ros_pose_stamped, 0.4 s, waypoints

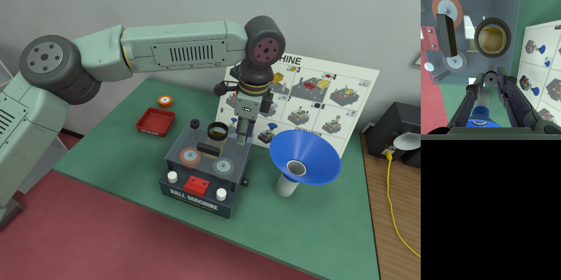R 510 -538 146, 0 0 -100, 92 -40 0, 26. Base. Camera 131 -409 556, 66 -7 -75, -8 -100 3
pose: {position: {x: 0.5099, y: -0.5381, z: 0.1460}, orientation: {x: 0.835, y: 0.550, z: -0.002, w: 0.001}}
gripper: {position: 0.0255}
base: {forward: 0.0000, left: 0.0000, turn_left: 0.000}

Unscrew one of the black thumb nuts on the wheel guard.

pose: {position: {x: 0.5106, y: -0.5377, z: 0.1450}, orientation: {x: 0.828, y: 0.560, z: 0.000, w: 0.001}}
gripper: {position: 0.0357}
base: {forward: 0.0000, left: 0.0001, turn_left: 0.000}
